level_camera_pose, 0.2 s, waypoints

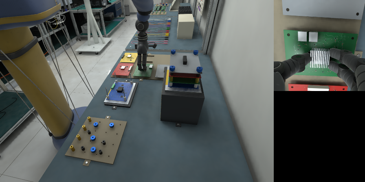R 11 499 889, -1 100 0, -21 -1 -98, 35, tips 0 -28 176, 15 29 178, -15 29 178. Base. Camera 538, -4 62 78, 100 7 0
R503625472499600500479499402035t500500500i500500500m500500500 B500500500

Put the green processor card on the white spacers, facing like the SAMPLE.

R503621472499600500479499402020t500515495i500488496m500488497
